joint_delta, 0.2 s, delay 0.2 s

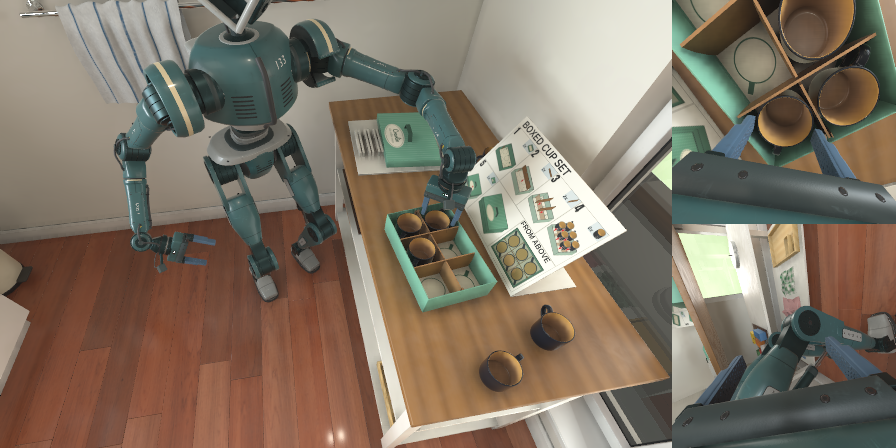R joints -47 23 20 79 -71 72 -46, 105 -315 608, 40 77 -50, -17 -47 -86, 110. L joints 77 37 -81 65 -100 86 -38, 580 279 860, 1 -1 -100, -91 -42 0, 78. Torso joints 365. Base. Camera 918 -335 1616, -50 36 -78, 58 81 0

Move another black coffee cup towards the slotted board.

L487679545701537490639510
